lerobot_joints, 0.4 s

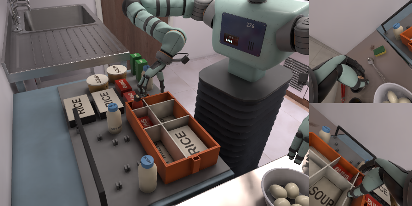R joints 87 54 -81 127 77 -103 147, 461 -94 162, 7 14 -99, 97 -26 3, 61, tips 13 3 106, 18 75 106, 4 78 105. L joints 85 109 -79 121 94 -60 62, 459 403 251, 0 0 -100, -100 -9 0, 19, tips 13 -23 105, 18 -55 105, 3 -56 105. Torso joints 250. Base. Camera 937 476 649, -52 -62 -59, -77 64 0
{"right_j1.pos": 86.5, "right_j2.pos": 54.1, "right_j3.pos": -81.4, "right_j4.pos": 127.4, "right_j5.pos": 77.2, "right_j6.pos": -103.1, "right_j7.pos": 147.1, "right_grip.pos": 76, "right_thumb_x.pos": 12.5, "right_thumb_y.pos": 2.9, "right_thumb_z.pos": 105.9, "right_index_x.pos": 17.6, "right_index_y.pos": 74.9, "right_index_z.pos": 106.0, "right_middle_x.pos": 3.6, "right_middle_y.pos": 78.3, "right_middle_z.pos": 105.3, "left_j1.pos": 84.8, "left_j2.pos": 108.7, "left_j3.pos": -79.3, "left_j4.pos": 120.7, "left_j5.pos": 94.4, "left_j6.pos": -60.0, "left_j7.pos": 62.2, "left_grip.pos": 24, "left_thumb_x.pos": 12.5, "left_thumb_y.pos": -23.4, "left_thumb_z.pos": 104.8, "left_index_x.pos": 17.7, "left_index_y.pos": -55.1, "left_index_z.pos": 105.5, "left_middle_x.pos": 2.9, "left_middle_y.pos": -55.5, "left_middle_z.pos": 104.8, "t1.pos": 249.9, "forward.pos": 0.0, "left.pos": 0.0, "turn_left.pos": 0.0}

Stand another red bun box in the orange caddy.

{"right_j1.pos": 81.1, "right_j2.pos": 73.6, "right_j3.pos": -82.2, "right_j4.pos": 132.3, "right_j5.pos": 73.4, "right_j6.pos": -92.9, "right_j7.pos": 129.2, "right_grip.pos": 87, "right_thumb_x.pos": 12.5, "right_thumb_y.pos": -2.1, "right_thumb_z.pos": 104.9, "right_index_x.pos": 17.6, "right_index_y.pos": 80.9, "right_index_z.pos": 106.0, "right_middle_x.pos": 3.6, "right_middle_y.pos": 80.3, "right_middle_z.pos": 105.3, "left_j1.pos": 84.8, "left_j2.pos": 108.7, "left_j3.pos": -79.3, "left_j4.pos": 120.6, "left_j5.pos": 94.6, "left_j6.pos": -60.1, "left_j7.pos": 62.1, "left_grip.pos": 24, "left_thumb_x.pos": 12.5, "left_thumb_y.pos": -23.5, "left_thumb_z.pos": 104.8, "left_index_x.pos": 17.7, "left_index_y.pos": -55.1, "left_index_z.pos": 105.5, "left_middle_x.pos": 2.9, "left_middle_y.pos": -55.6, "left_middle_z.pos": 104.8, "t1.pos": 249.4, "forward.pos": 0.0, "left.pos": 0.0, "turn_left.pos": 0.0}
